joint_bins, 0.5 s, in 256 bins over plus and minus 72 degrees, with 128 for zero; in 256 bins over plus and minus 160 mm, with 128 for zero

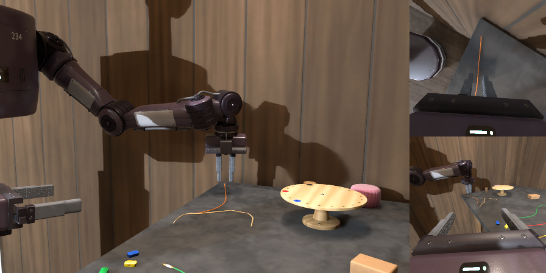R joints -12 86 -40 111 25 38 -122, 430 -228 910, 55 83 -8, 83 -55 1, 110. L joints 46 4 -21 56 50 -107 -115, 634 228 849, -2 9 -100, 98 21 0, 22. Torso joints 701. Camera 819 -752 1101, -24 96 -14, 97 24 0

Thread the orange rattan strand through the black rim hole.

128 128 128 128 128 128 128 255 126 122 136 120 125 140 130 34 128
